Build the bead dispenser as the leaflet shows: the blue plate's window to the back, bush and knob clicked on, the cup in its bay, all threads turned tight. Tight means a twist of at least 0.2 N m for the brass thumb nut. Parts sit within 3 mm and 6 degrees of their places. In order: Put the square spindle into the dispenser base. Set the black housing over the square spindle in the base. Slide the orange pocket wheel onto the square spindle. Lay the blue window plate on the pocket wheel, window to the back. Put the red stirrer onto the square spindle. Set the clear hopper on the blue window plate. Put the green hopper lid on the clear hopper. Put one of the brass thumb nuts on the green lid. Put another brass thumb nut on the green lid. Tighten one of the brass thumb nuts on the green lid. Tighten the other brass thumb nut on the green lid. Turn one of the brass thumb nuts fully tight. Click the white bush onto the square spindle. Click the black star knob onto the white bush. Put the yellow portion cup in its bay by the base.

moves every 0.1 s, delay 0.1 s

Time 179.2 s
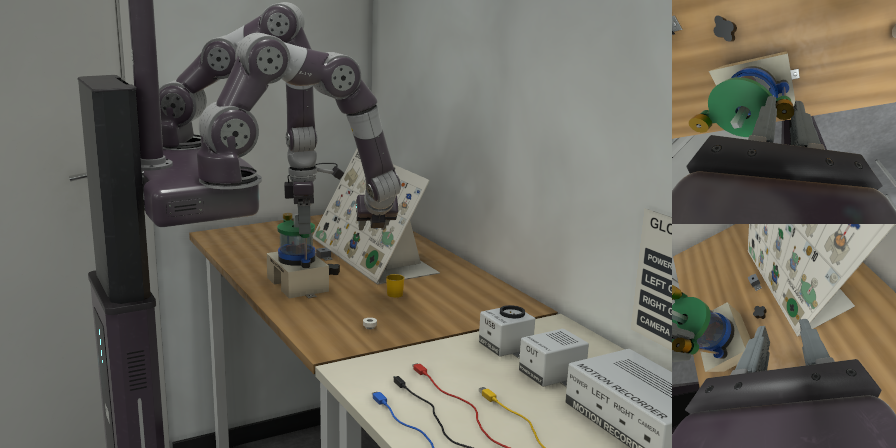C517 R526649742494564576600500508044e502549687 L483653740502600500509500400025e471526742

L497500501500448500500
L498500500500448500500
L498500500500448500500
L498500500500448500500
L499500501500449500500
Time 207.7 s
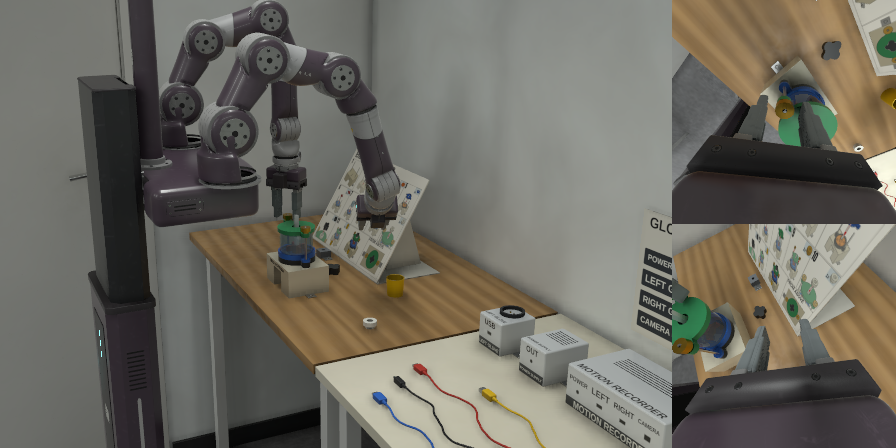C517 R526649742494564576600500508044e502549687 L470652768500600501593501464044e461525765

L498499500500447500500
L498500500500447500500
L499500499500447500500
L499499499500447500500
L499499500500447500500
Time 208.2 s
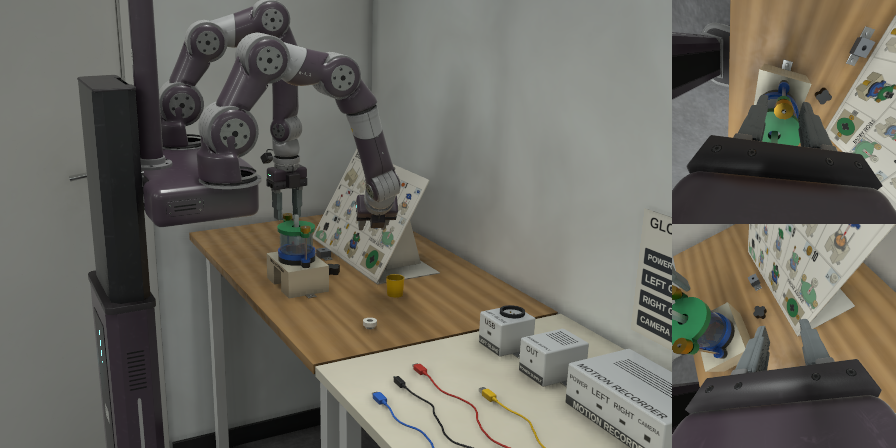C517 R525649742494564576600500508044e502549687 L470652767499600501581501559044e462525765

L499500500500447500500
L498500499500448500500
L498500499500448500500
L499500500500447499500
L499500500500447499500
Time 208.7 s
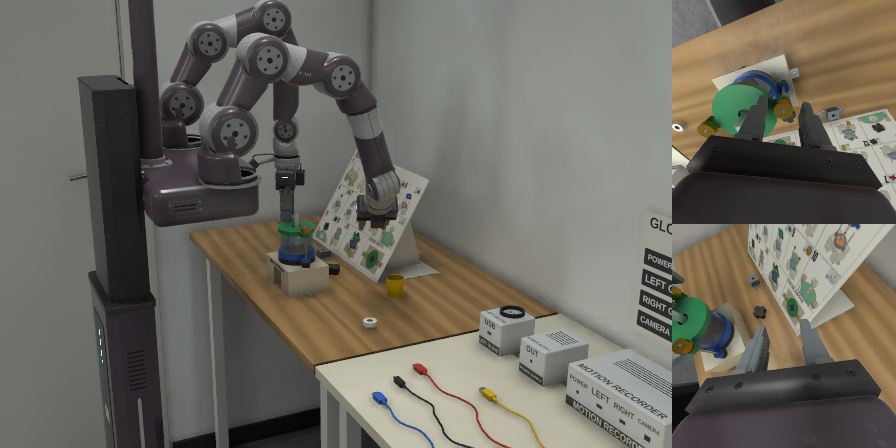C517 R526649742494564576600500508044e502549687 L470652767498600500505500600044e463525766

L499500500499448500500
L499499499499448500500
L499499499499447499500
L499499500499447499500
L499499500499448499500
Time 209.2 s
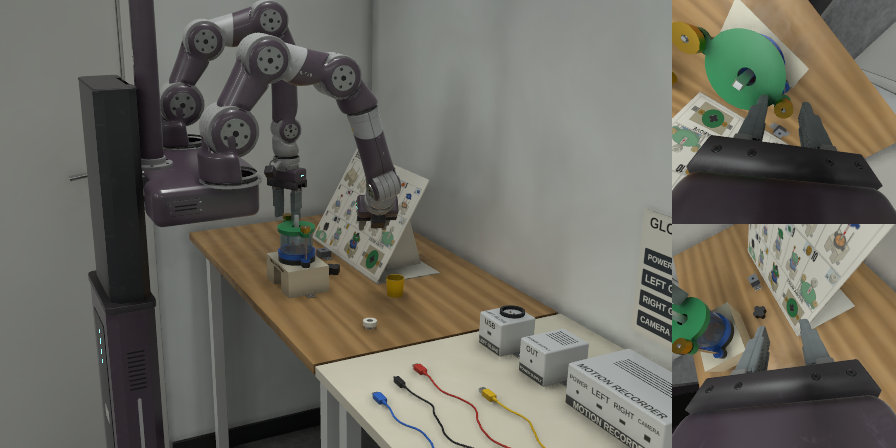C517 R526649742494564576600500508044e502549687 L470652767500600499413500549044e460525765

L499499500499447500500e499501500
L500499500499447500500e499500499
L500499500500447500500
L499499500500448500500
L499499500500459500500e499500500
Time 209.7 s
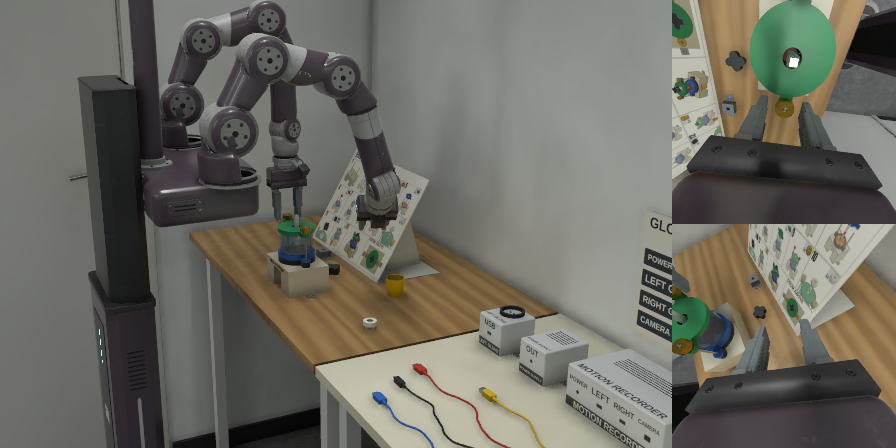C517 R526649742494564576600500508044e502549687 L470652767501600499412500453044e459526765

L499499500500481499500e501500499
Le533497508
L499500499500500500500e533497509
Le533498509
Le533497509
hold
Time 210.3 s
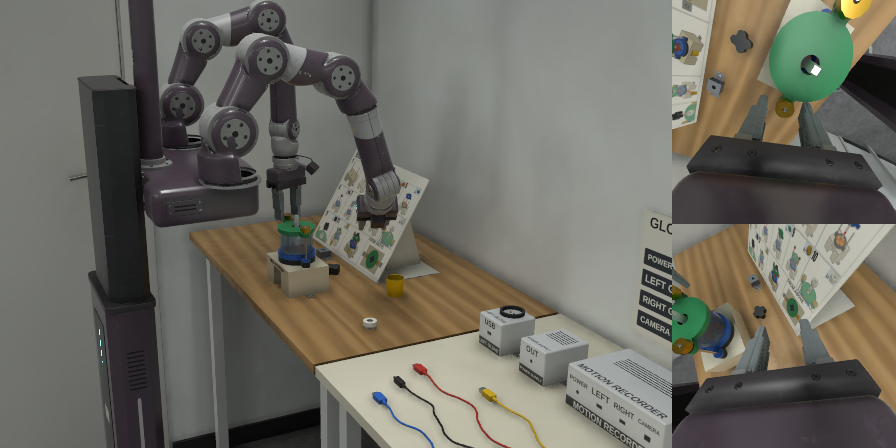C517 R526649742494564576600500508044e502549687 L470652767501600499427500431044e459525765

hold
L499499500500500500460
L499499500500500500460
L499499500500500500470
hold
L499499500500512500500
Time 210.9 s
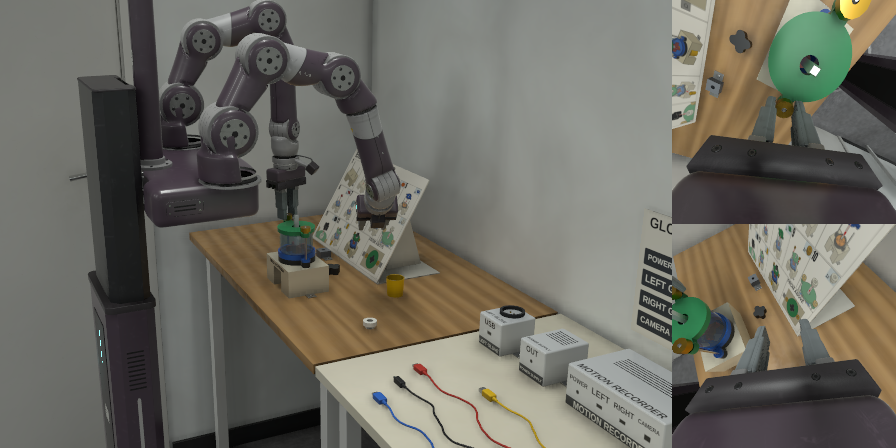C517 R525649742494564576600500508044e502549687 L470652767501600499427500431025e460525765

L499499500500532500500
L499500500500547500500
L499500500500552499500
L499499500500542499500
L499499500500521500500
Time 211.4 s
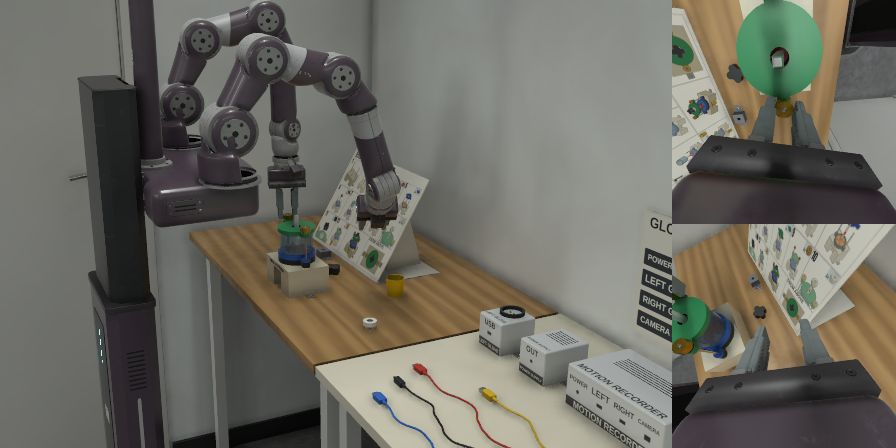C517 R526649742494564576600500508044e502549687 L470652767501600498401500484026e459526766

hold
hold
hold
L499499499501500500520
hold
L499499499500500500500
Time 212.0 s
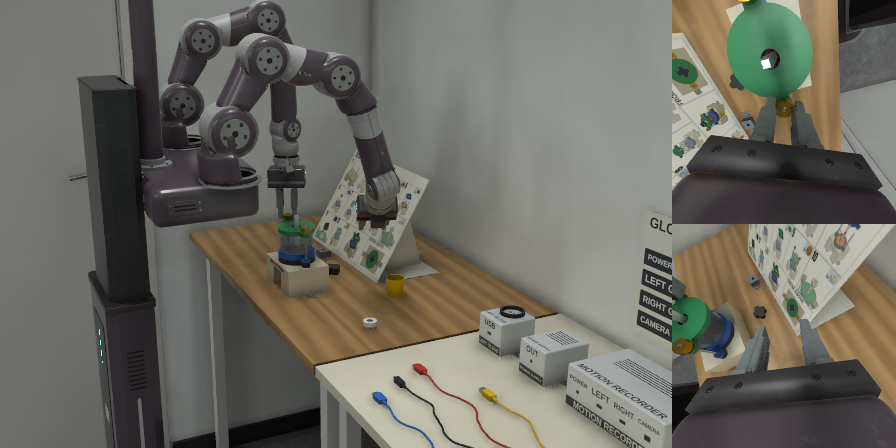C517 R525649742494564576600500508044e502549687 L470652767500600499400500503029e460525766

hold
L498500500500488500500
L499500500500466500500
L499499500500451499500
L499499500500447499500
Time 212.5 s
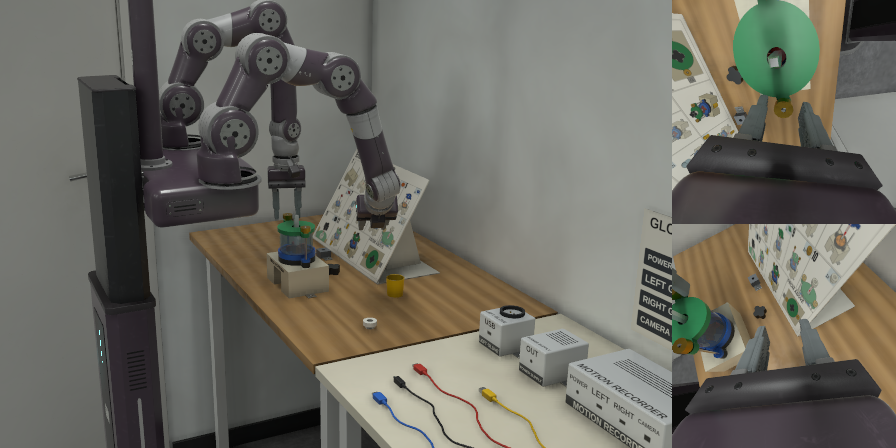C517 R525649742494564576600500508044e502549687 L470652767500600499402500480044e460525766

L499499500500458500500
L499500500500479500500
hold
hold
L499499499
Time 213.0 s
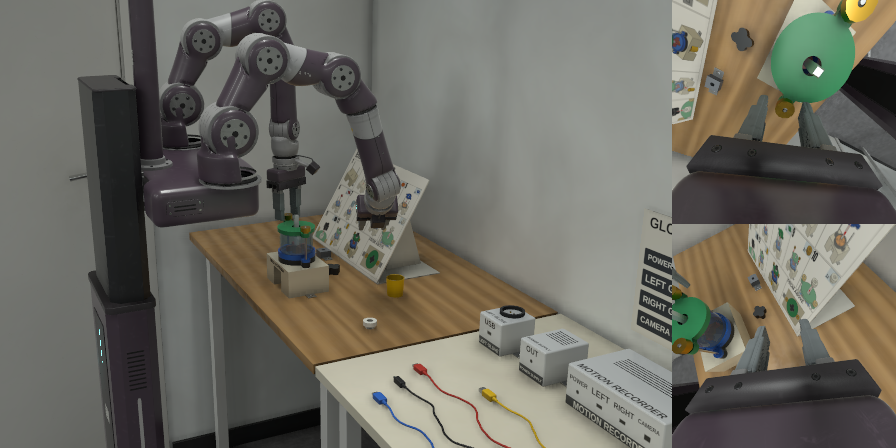C517 R526649742494564576600500508044e502549687 L470652767501600499430500428044e459526765

R499501496500500500504 L499495499
R498503490 L498488500
R498508479499500500500 L498484500498501498500
R498514467498500499500 L497485501496501496500
R496518458498500499500 L494488502494501494500
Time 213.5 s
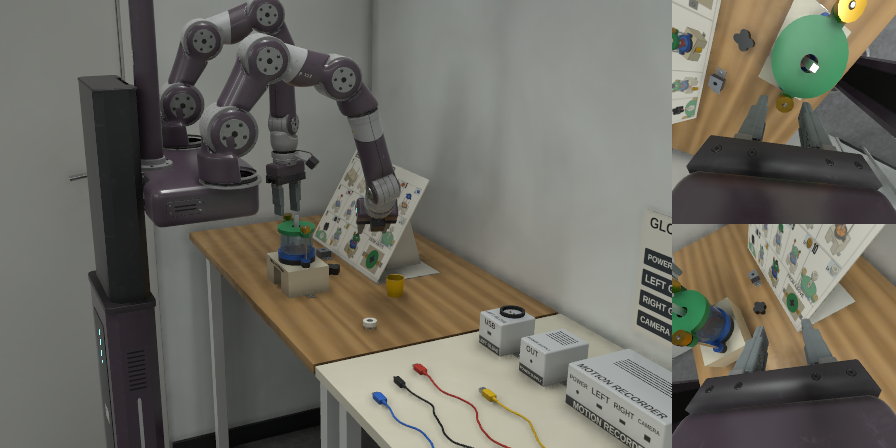C517 R525651737494565576600500508048e503550685 L470648767503600498429501429044e457522765

R496520454498500500500 L492493503490501492500
R496521453497500500500 L491497504488502489500
R497521453497500500500 L490500505487502488500
R497521453497501500500 L490501505486502487500e476514517
R497522453497500500500 L491501505486502487500
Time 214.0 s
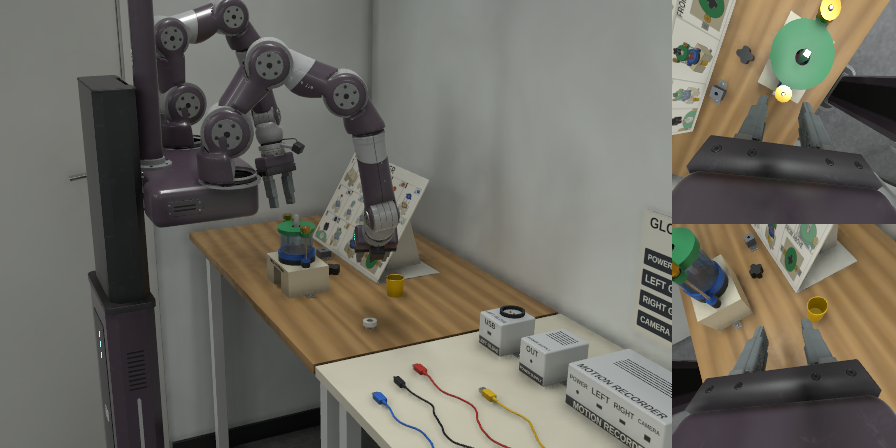C517 R524661713494568574600500508048e507557669 L467645769519596480427500431044e434525768

R497522455497500500500 L491503505486502488500e493514529
R498520457497500499500 L490505504486502488500e497517536
R498517461497500500500 L490506505487502488500
R497514467497500500500 L490506506487502488500
R497510476 L491506504488502489500
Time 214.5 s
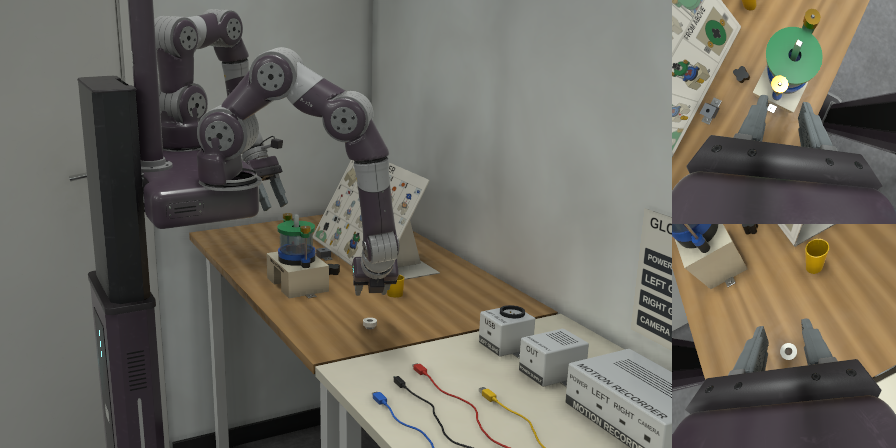C517 R523672689495570571600500508048e508565652 L463646772540580455425500434044e429533784

R499507485 L492505503490501491500
R500504492 L494503503493501494500
R499501497499500500500 L496502502495501497500
L497501501497500498500
L498500500499500499500
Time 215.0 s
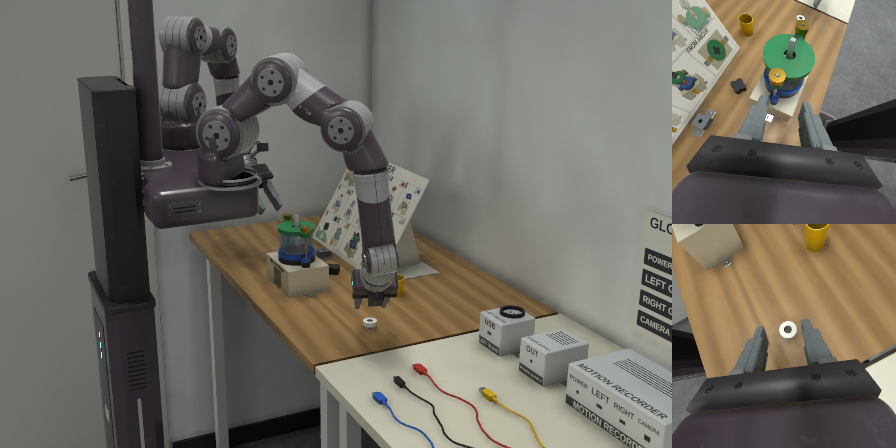C517 R522676682495571570600500507048e508568647 L460649774549565442424500435044e425544796

hold
R499500499
hold
hold
hold
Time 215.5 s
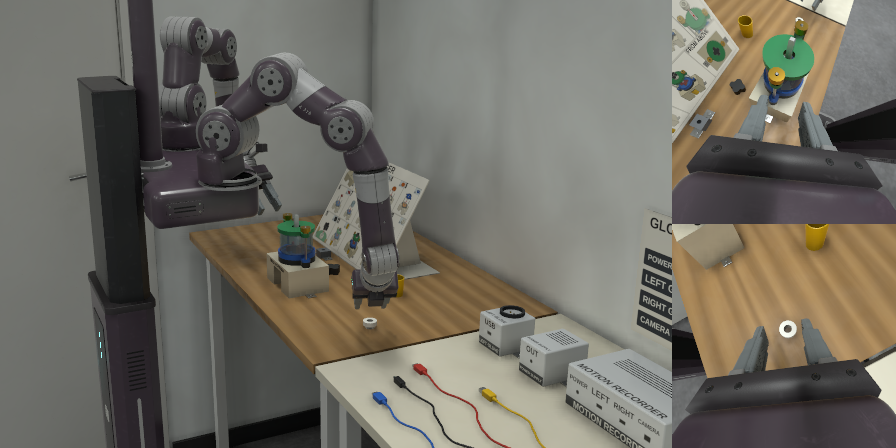C517 R522676682495572569600500507048e508568647 L459649774550564441423500436044e425545796

hold
hold
L500499500
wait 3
R499502504
R499507509
R499514514
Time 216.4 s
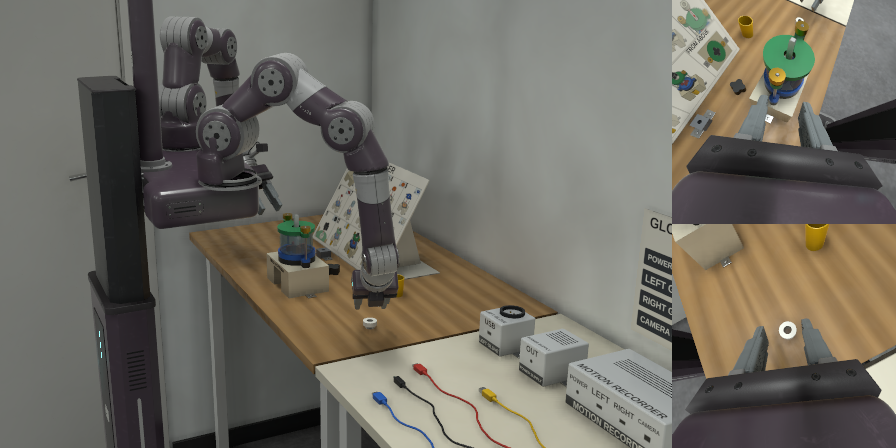C517 R522677683495572569600500507048e508569647 L459649774549564441423500436044e425545796

R499519516
R499519512
R499517505
R499512501
R499507500
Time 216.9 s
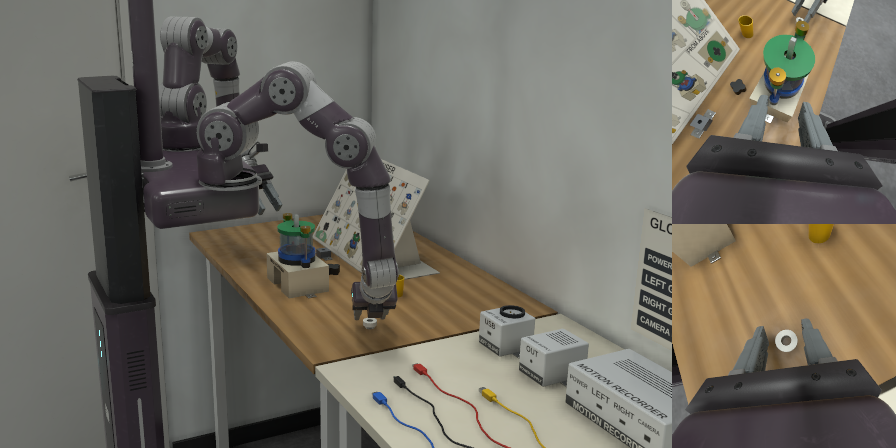C517 R522687689495572569600500508048e510578652 L460649775549564441423500436044e425544796

R499503500
R499501500499499500500
hold
hold
hold
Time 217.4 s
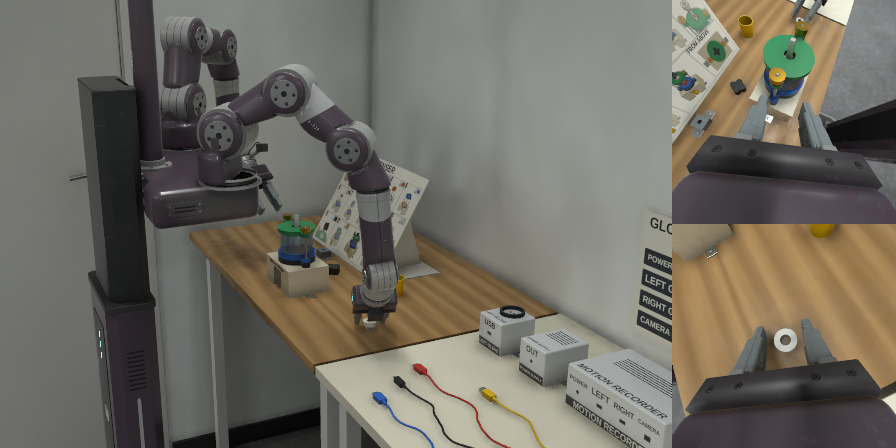C517 R522688689494572569600500508048e510580652 L459649775549564441423500436044e425545796

R499499499500500500460
R499499499500500500460
R499499500500501500460
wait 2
R499499499500499499463
hold
R499499500500500500500
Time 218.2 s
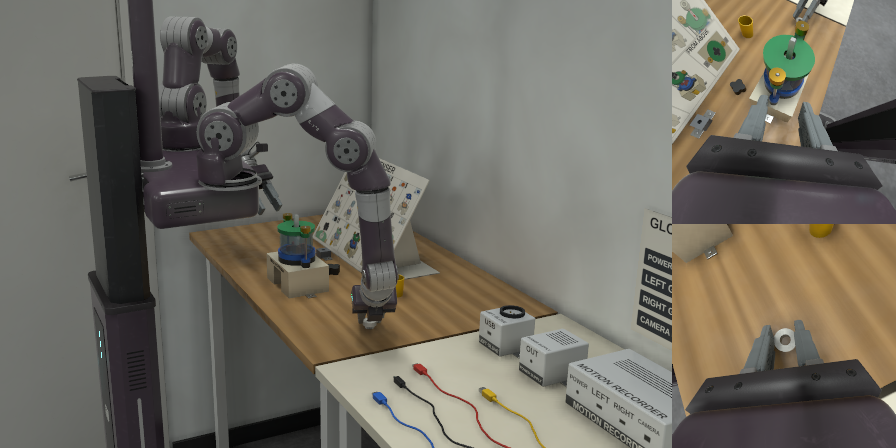C517 R522688689495572569600500508030e510579652 L459649775549564441423500436044e425545796

R499495501
R499488501
R495480505
R490474512501499500500
R485470521501498500500
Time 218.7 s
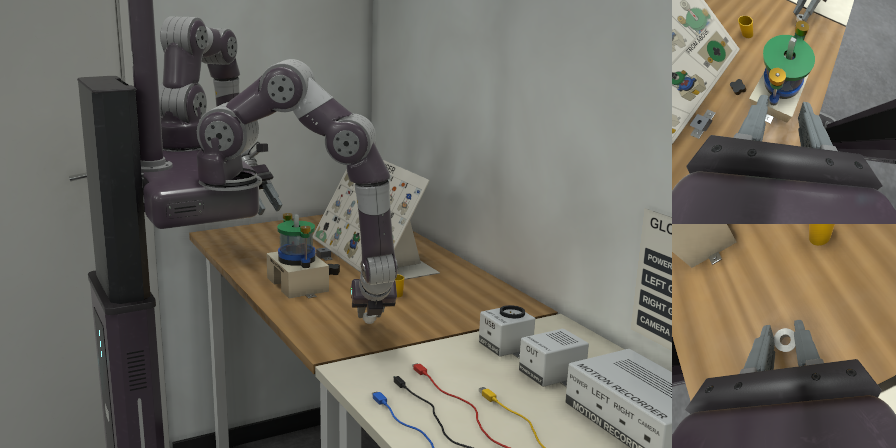C517 R522683690495573568600500508030e509574653 L460649774549564441423500436044e425545796

R479467530501497500500
R475466535501497501500
R474466536501497501500
R475467536501497500500
R475467536501497500500 L499499499
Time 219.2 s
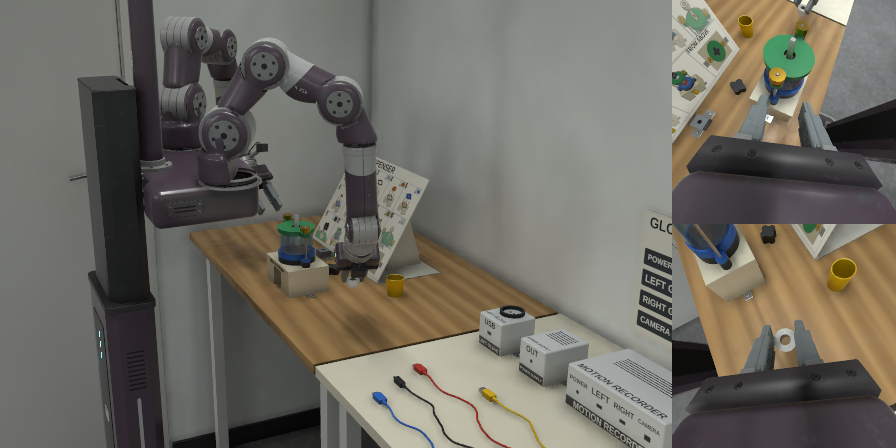C517 R511667705492573568599500512030e504557666 L459649775549564441423499436044e425545796

R475467535501497501500
R474466535501497501500
R474466536502497501500
R475466536502497501500
R475469537501497500500
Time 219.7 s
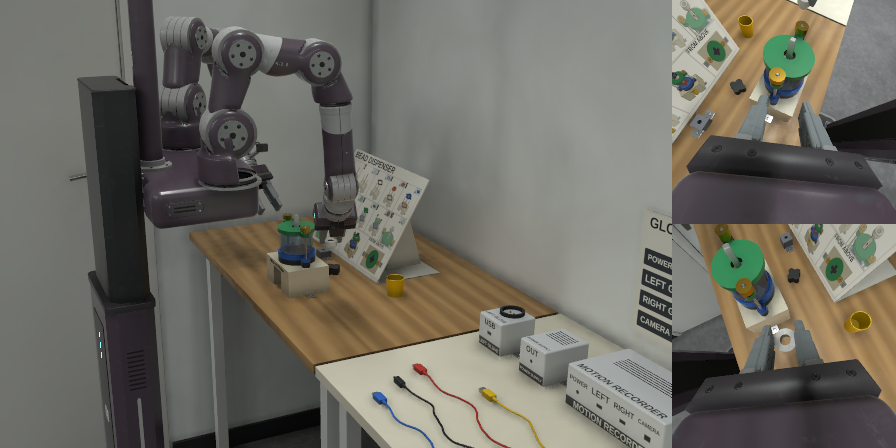C517 R498649725489573568599500516030e491540681 L459649775549564441423500436044e425545796

R473474538501497500500
R472479539501497501500
R472485540501496501500
R475491537
R479496530501498500500
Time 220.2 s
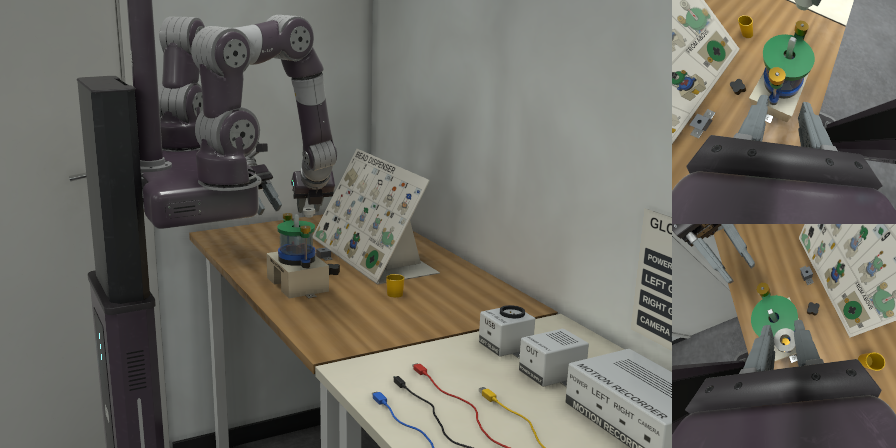C517 R486638744486573567598500521030e476530692 L459649775549564441423500436044e425544796

R485501522501498500500
R491504513
R496504506
R498502501
R499500499501500500500
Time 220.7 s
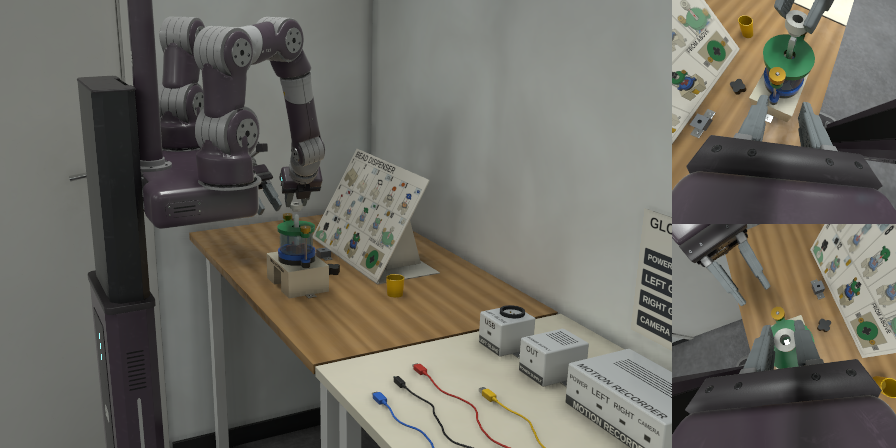C517 R477638757484572567597500524030e472532698 L459649775549564441423500436044e425544796

hold
hold
hold
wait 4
R501499498
hold
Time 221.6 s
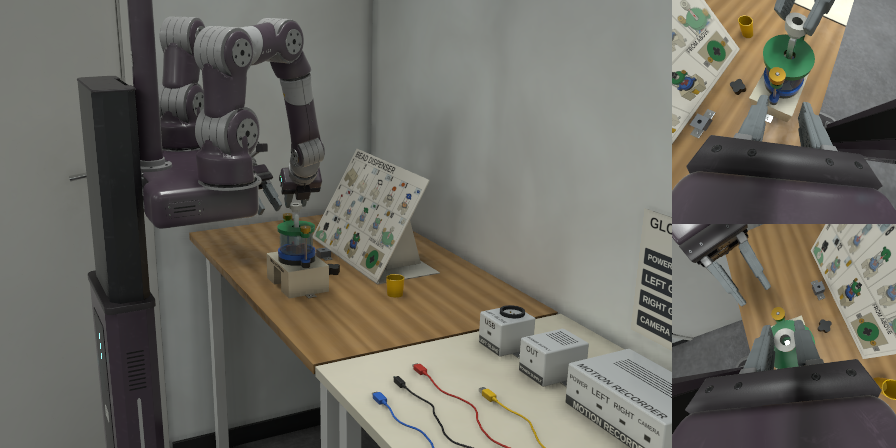C517 R477638757484572568597500524030e472532698 L459649775550564441423500436044e425545796

hold
hold
R500501499
R500503498
R500503498
R500503498
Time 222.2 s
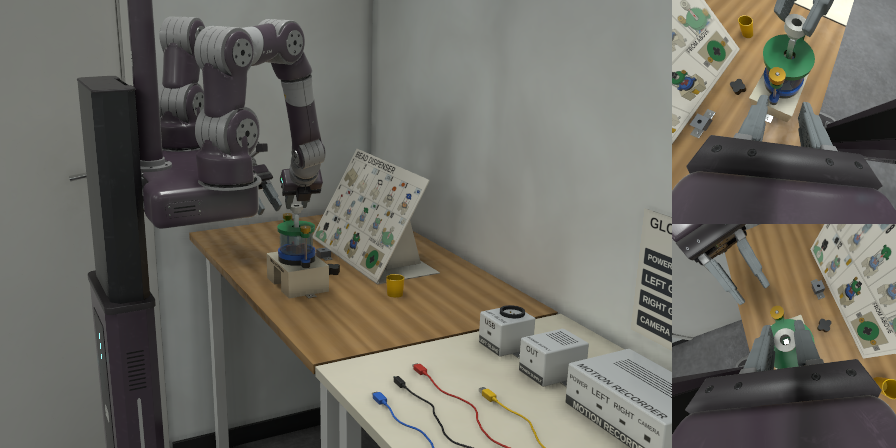C517 R477639756484572568597500524030e472533698 L459649775550564441423500436044e425545796

R500503499
R500504499
R500506499
R499509498
R499511498
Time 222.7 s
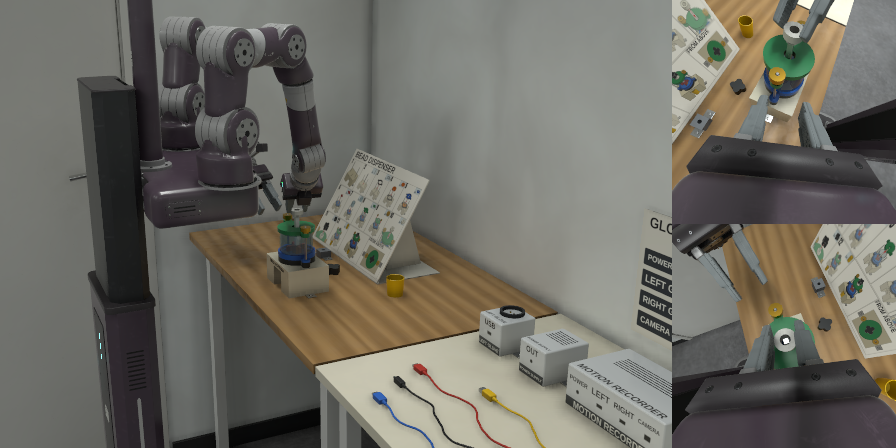C517 R478642756483572568597500524030e473535699 L459649775550564441423500436044e425544796

R500512499
R500509499
R500506498
hold
hold
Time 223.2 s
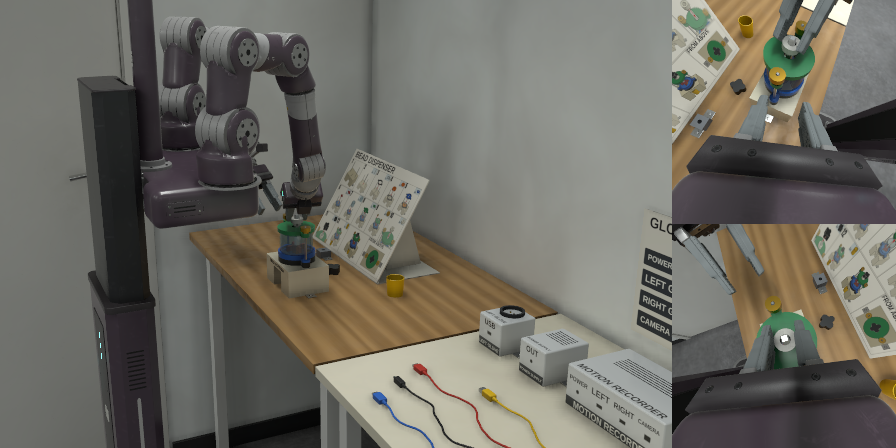C517 R478647756483572568597500524030e475540701 L459649775550564441423500436044e425544796

hold
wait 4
R498500500
R497501500500500501500
R498501500
R499501499
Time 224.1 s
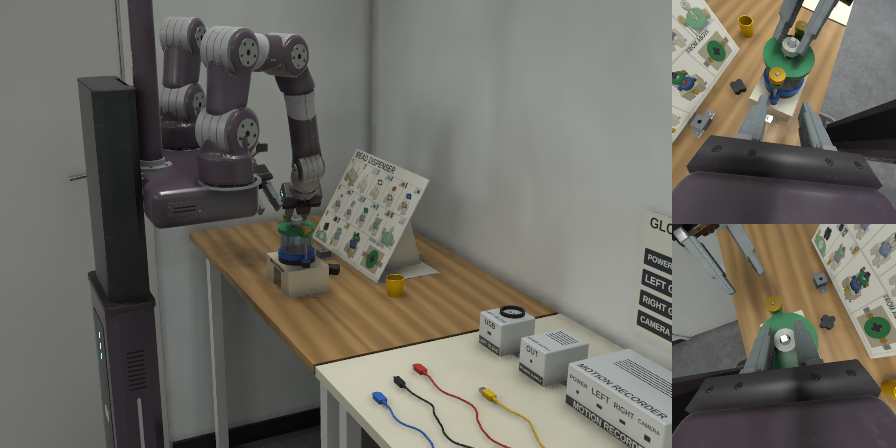C517 R477648757483572568597500524030e474540701 L459649775550564441423500436044e425545796

R500502499
R500502499
R500502498
R499502499
R499502499
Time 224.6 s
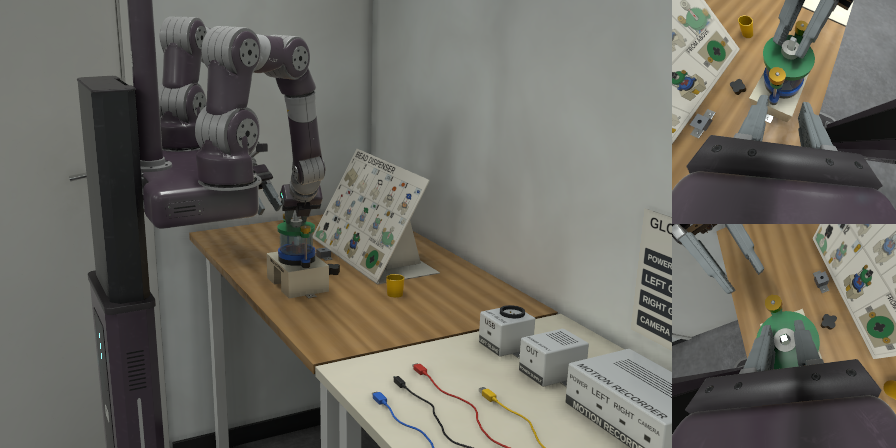C517 R477649757483572567597501524030e475542702 L459649775550564441423500436044e425545796

R500502499
hold
hold
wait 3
R499502499
R499504499
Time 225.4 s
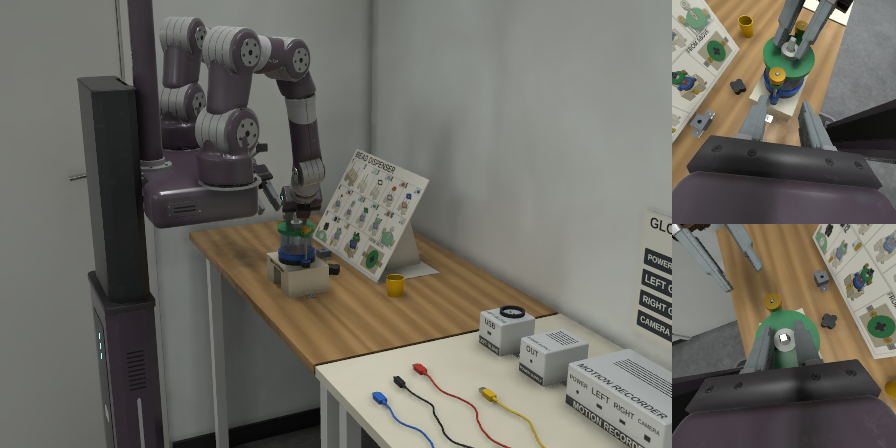C517 R477650757483572568597500524030e475542702 L459649775550564441423500436044e425545796

R499505499
R499507499500500500500
R499509499
R499511499
hold
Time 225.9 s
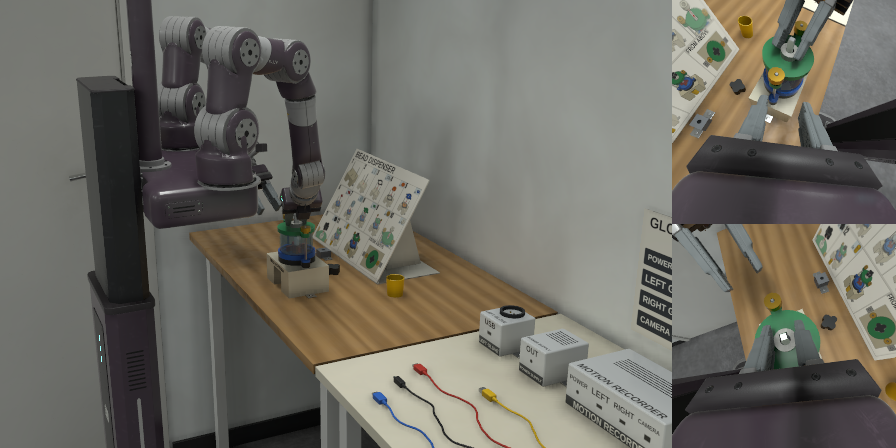C517 R477650757483570569597500524031e475543702 L459649774550564441423500436044e425545796

hold
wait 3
R500506499
R500504499
R499501499
R499498499
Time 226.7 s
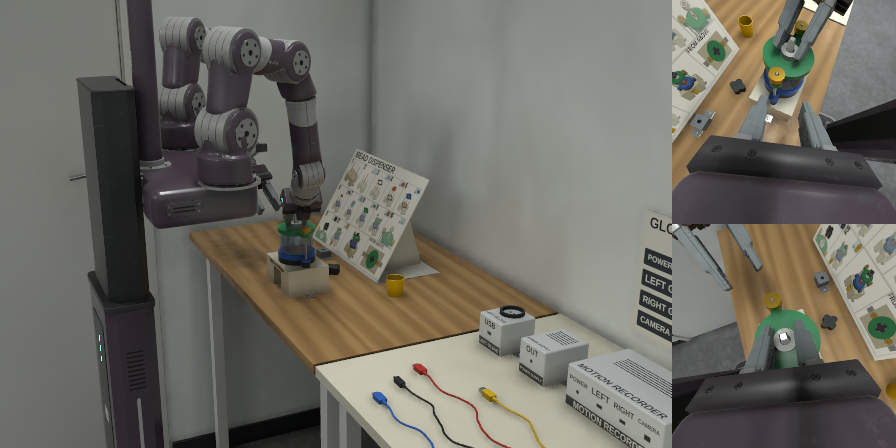C517 R477650757483571569597500524030e476544702 L459649775550564441423500436044e425545796

R499497499
hold
hold
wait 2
R500497499500500500516
hold
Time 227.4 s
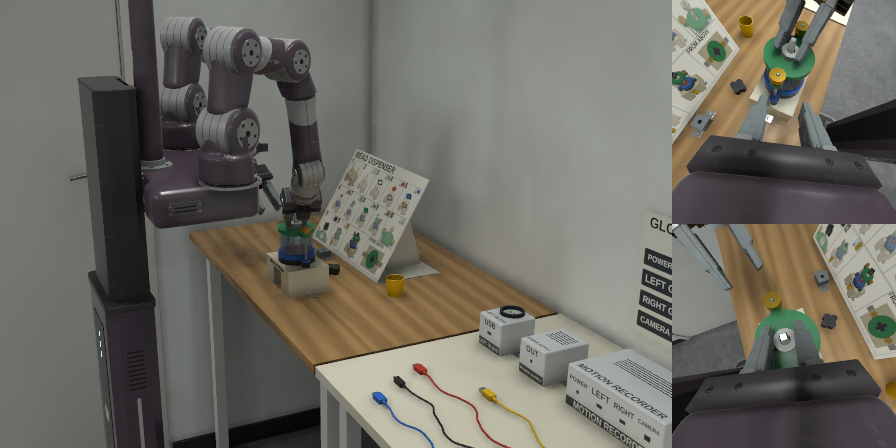C517 R477650757483571568597500524030e475543702 L460649775549564441423500436044e425544796

hold
hold
R500495499
R500487499
R501480500
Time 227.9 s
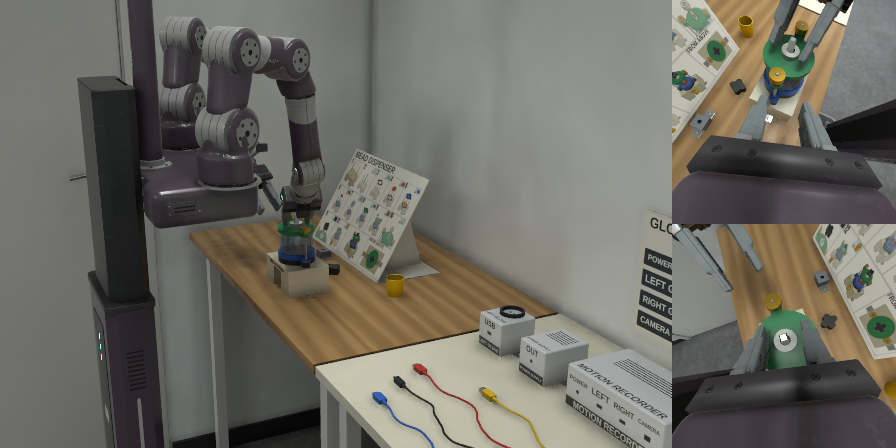C517 R477649757483572568597500524046e475542702 L459649775549564441423500436044e425544796

R503475501500498500500
R510477505500495500500
R519485511500492501500
R526496515500490501500
R529504516500489500500
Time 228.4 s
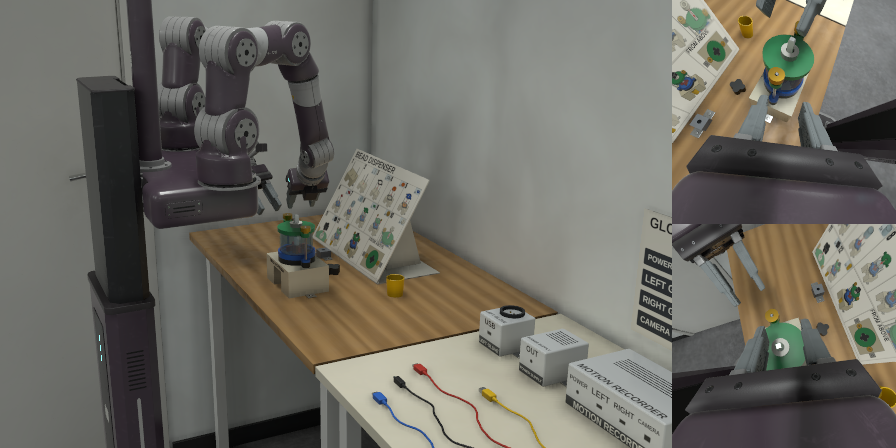C517 R482639759478572566595500531046e477534701 L459649774550564441423500436044e425544796

R529513516500489500500
R528522514500489500500
R524532512501491500500
R518541509501493499500
R512547506500495499500
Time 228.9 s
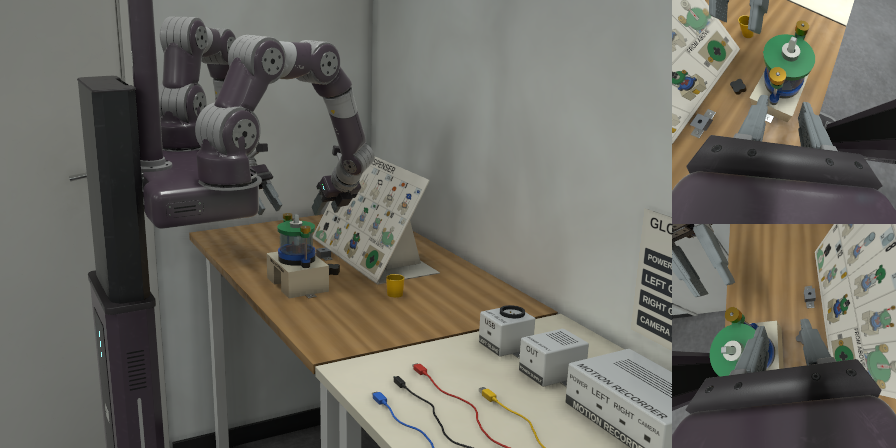C517 R497648768465572560587501549046e492547709 L459649775550564441424500436044e425544796

R510550504500497499500
R508546503501498499500
R506538503501498499500
R504528502
R503518501501500499500
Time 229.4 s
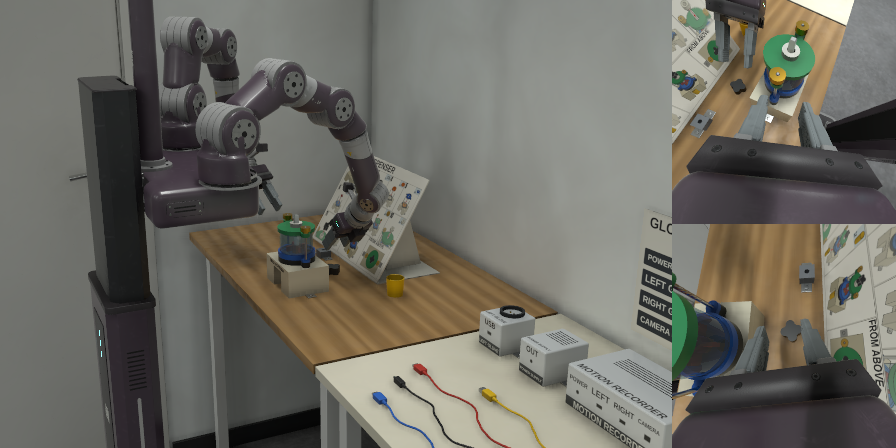C517 R503673771460572557583501556046e499572714 L459649775550564441424500436044e425544796

R501510500
hold
hold
hold
hold
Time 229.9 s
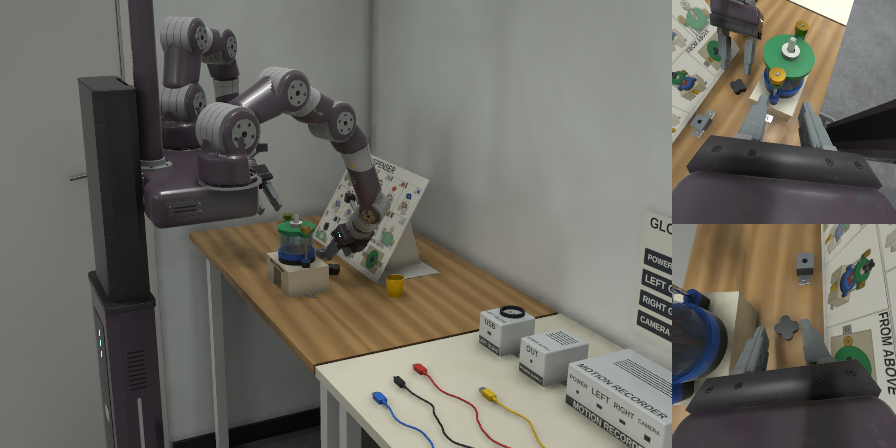C517 R503678772460572557582500557046e500578714 L459649775550564441423500436044e425544796

hold
R497502503500500500516
R494507507
R492513511500499499500
R491518512
R493519509
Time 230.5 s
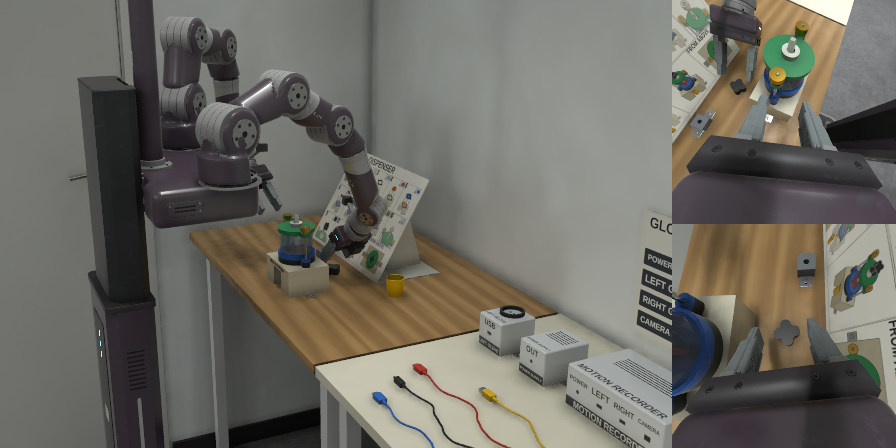C517 R501681775460572557582500557062e498582716 L459649775550564441423500436044e425544796

R496517504
R498512500
R499508499
hold
R500500499
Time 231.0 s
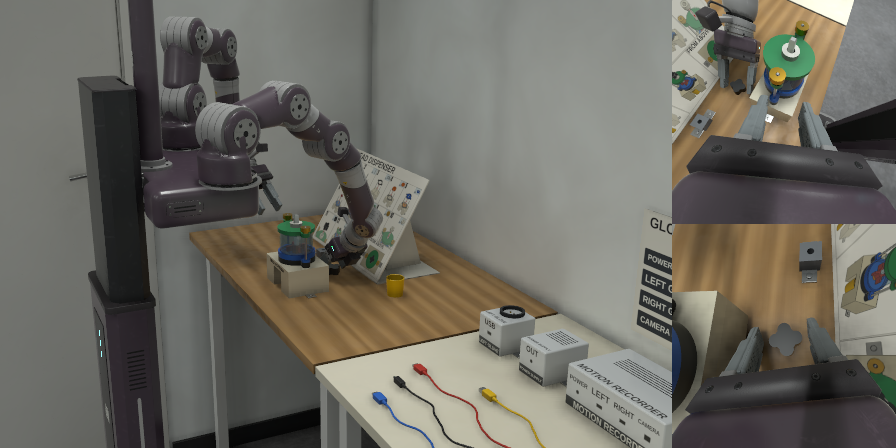C517 R499690778460572557582500557062e496590718 L459649775549564441423500436044e425544796

hold
hold
hold
R499499499500500500460
R499499499500500500460
R500499499500500500460
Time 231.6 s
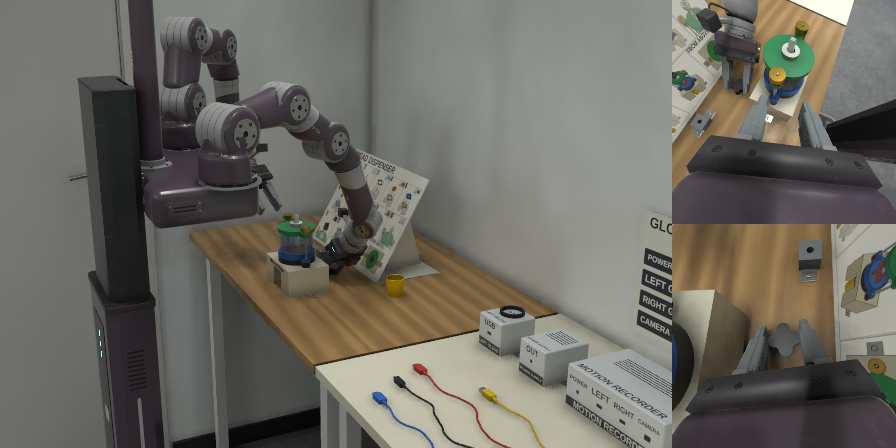C517 R499690778460572557582500557042e496590718 L459649775549564441423500436044e425544796

R500499498500500500490
R500495498500500500490
R499487499500500500490
R499475499
R497462497
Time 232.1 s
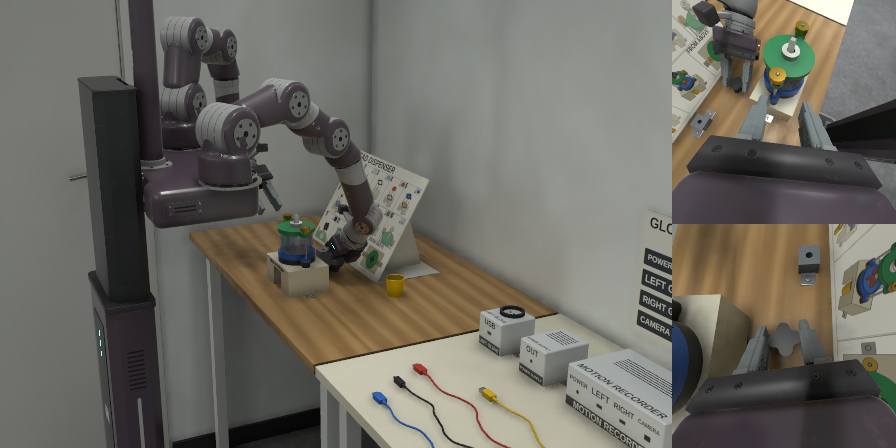C517 R500686778461572557582500557042e497588718 L459649775549564441423500436044e425544796

R496452496
R495447495500501501500
R494447495
R494448495500500501500
R493452493500501501500
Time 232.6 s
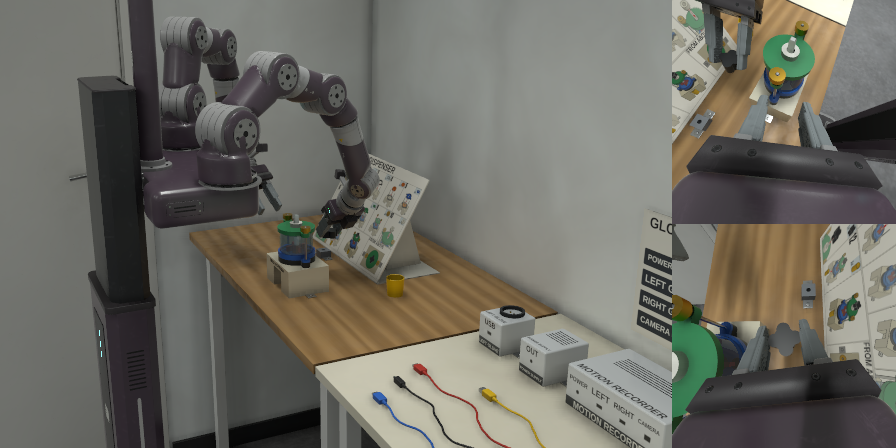C517 R497661776462572558583499555042e495563716 L459649775549563441423499436044e425545796

R490457490500502501500
R485463486500503500500
R478467479500505500500
R472474473500506501500
R470483471500506501500
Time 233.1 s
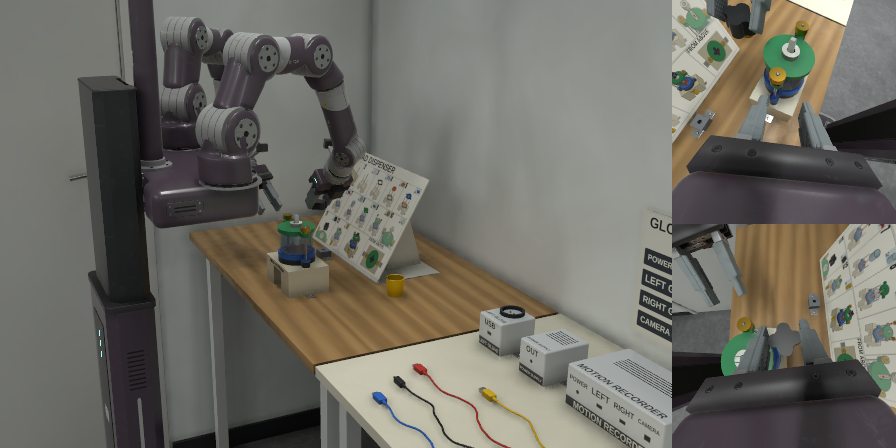C517 R489641768467572561587499549042e487541709 L459649775549563441423499436044e425545796

R472492474499506501500
R477500478499505501500
R484504484500503501500
R490506490500502500500
R495506495500501500500
